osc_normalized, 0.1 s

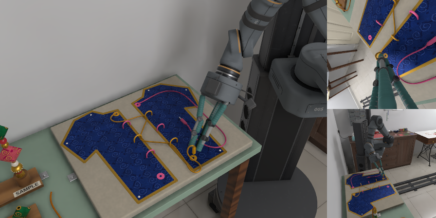R 217 -370 43, 52 -41 -75, -83 -44 -34, 11. Base. Camera 801 -478 715, -74 2 -67, 5 100 -2

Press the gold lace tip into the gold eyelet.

[-0.004, -0.003, -0.013, -0.007, 0.001, 0.000, 0.89, 0.000, 0.000, 0.000]
